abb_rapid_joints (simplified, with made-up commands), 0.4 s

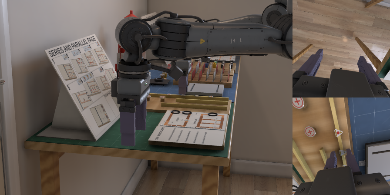R joints 4 4 21 76 -15 -81 -6, 425 -392 47, 0 1 -100, -1 -100 -1, 28. L joints 5 2 24 91 0 -97 -24, 429 419 146, 0 0 -100, 0 -100 0, 94. Torso joints 716. Base. Camera 214 1330 466, 20 -95 -25, -98 -20 0
T_ROB_R: MoveAbsJ [4.2,3.8,21.4,75.8,-15.4,-81.0,-6.0], v10, fine, tool0;
T_ROB_R: g_MoveTo 27.7;
T_ROB_L: MoveAbsJ [5.0,2.2,23.9,91.5,0.0,-97.0,-24.0], v10, fine, tool0;
T_ROB_L: g_MoveTo 94.0;
Set_torso [715.7];
Set_base [0.0,0.0,0.0];

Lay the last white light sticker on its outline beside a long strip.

T_ROB_R: MoveAbsJ [4.7,4.7,21.1,73.1,-15.1,-78.9,-6.1], v40, fine, tool0;
